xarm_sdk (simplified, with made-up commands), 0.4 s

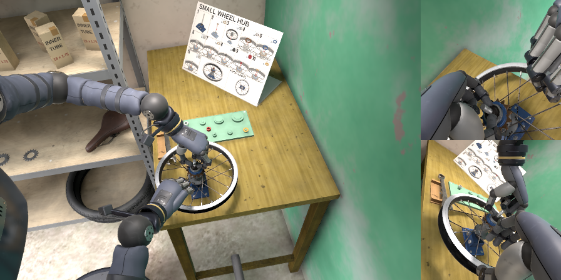R 404 165 115, 18 29 -94, 50 80 34, 40, tips 15 20 124, 21 75 125, 4 74 126, -12 75 122, -27 77 109. L 476 261 110, -4 -13 -99, -90 43 -2, 5, tips 17 -33 107, 18 -60 109, 7 -45 62, -10 -43 56, -22 -41 51. Base. Camera 475 -289 897, 6 63 -77, 98 -17 -6
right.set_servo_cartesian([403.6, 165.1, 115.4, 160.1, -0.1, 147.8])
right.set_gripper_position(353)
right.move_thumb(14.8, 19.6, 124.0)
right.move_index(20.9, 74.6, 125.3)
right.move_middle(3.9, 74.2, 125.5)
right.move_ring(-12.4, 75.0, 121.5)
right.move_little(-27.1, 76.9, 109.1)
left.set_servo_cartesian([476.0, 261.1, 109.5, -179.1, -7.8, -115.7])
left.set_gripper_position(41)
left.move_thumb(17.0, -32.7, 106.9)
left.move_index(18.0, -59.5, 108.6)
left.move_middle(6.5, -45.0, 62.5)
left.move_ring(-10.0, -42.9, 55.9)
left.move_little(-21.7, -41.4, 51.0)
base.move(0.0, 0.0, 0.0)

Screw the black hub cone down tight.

right.set_servo_cartesian([404.0, 164.7, 115.2, 160.1, -0.1, 147.8])
right.set_gripper_position(357)
right.move_thumb(14.9, 18.7, 124.3)
right.move_index(20.9, 74.8, 125.2)
right.move_middle(4.0, 74.0, 125.2)
right.move_ring(-12.3, 74.4, 121.5)
right.move_little(-27.1, 77.1, 109.0)
left.set_servo_cartesian([476.4, 261.1, 109.4, -178.7, -8.0, -151.2])
left.set_gripper_position(0)
left.move_thumb(20.8, -56.5, 91.0)
left.move_index(24.0, -36.5, 90.5)
left.move_middle(6.6, -45.1, 62.3)
left.move_ring(-10.1, -43.3, 55.7)
left.move_little(-21.0, -40.6, 51.7)
